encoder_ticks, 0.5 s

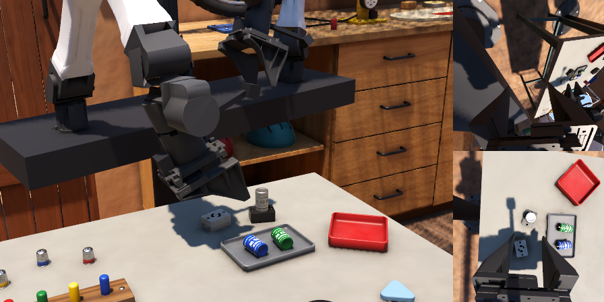R joints -1 32 101 40 69 103, 480 -208 64, 12 35 -93, 97 -22 4, 54. L joints 61 -18 137 29 90 -37, 221 68 138, 26 -46 -85, 95 -6 32, 75. Camera 1123 -701 428, -75 56 -35, 60 80 -3
2034,2417,3192,2503,2835,3215,54,2738,1845,3608,2379,3072,1626,75

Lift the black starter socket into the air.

2043,2429,3217,2441,2819,3247,50,2738,1845,3608,2379,3072,1626,75
